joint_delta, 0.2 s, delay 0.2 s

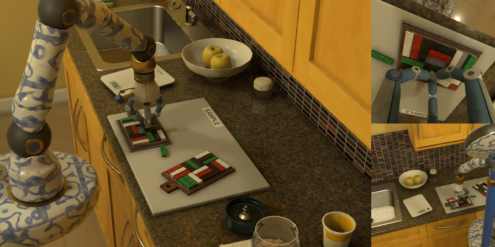R joints -6 15 19 119 -7 48 -51, 411 148 47, 0 0 -100, 17 98 0, 15, tips 0 -15 132, 14 7 133, -14 7 132. Torso joints 525. Base. Camera 12 -1372 1056, 27 79 -54, 94 -33 -1

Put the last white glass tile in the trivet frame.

R527473516551507476387498t500499500i498500500m502500499 B500500500
